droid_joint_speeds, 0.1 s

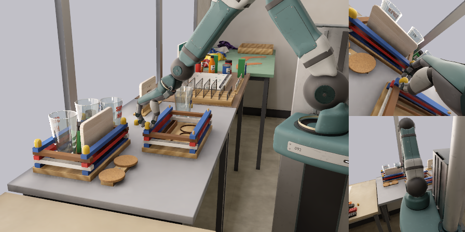R joints 81 27 118 -4 -3, 163 -536 905, -2 -5 -100, 20 -98 5, 14, tips 15 33 124, 24 62 125, 6 62 125. Torso joints 608. Base. Camera 1012 196 1312, -77 -56 -32, -59 81 1

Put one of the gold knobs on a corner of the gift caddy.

[0.00, 0.00, 0.00, 0.00, 0.00, 0.88, 0.000, -0.048, 0.010, -0.001, 0.019, 0.005, 0.001, 0.024, 0.009, 0.000, 0.000, 0.000, 0.00]
